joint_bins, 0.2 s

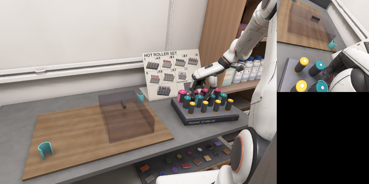R joints 29 30 93 18 79 -138, 597 -148 107, 0 -1 -100, 39 92 -1, 20, tips 21 38 176, 22 94 178, 9 64 89, -14 61 79, -31 59 72. Torso joints 531. Base. Camera -115 283 540, 87 -12 -47, -13 -99 2

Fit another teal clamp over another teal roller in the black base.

128 131 129 130 124 127 10 128 128 128 128 128 128 128 128 128 128 128 128 128 128 128 128 128 128 128
